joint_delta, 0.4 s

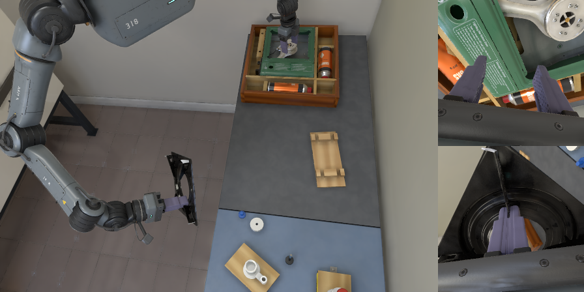R joints 5 48 -25 84 -53 26 -81, 426 -225 323, 26 89 -39, -6 -38 -92, 1. L joints -42 12 54 86 -58 -40 20, 29 579 170, 10 5 -99, -21 98 3, 64. Torso joints 757. Base. Camera 850 -245 1262, -47 20 -86, 58 80 -13

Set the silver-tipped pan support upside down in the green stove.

R644422367441447540281499 L468406400715629442398488 T501 B500500500
